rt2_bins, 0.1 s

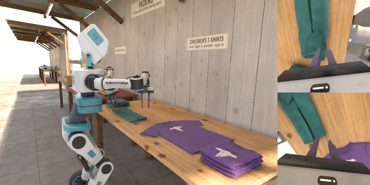R 458 -226 117, 0 0 -100, 88 -47 1, 40. L 297 78 68, 21 1 -98, -95 -25 -21, 22. Base. Camera -250 -1566 506, 43 89 -18, 90 -43 0

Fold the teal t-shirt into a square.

0 128 128 128 128 128 128 175 131 130 131 126 132 138 210 128 128 128
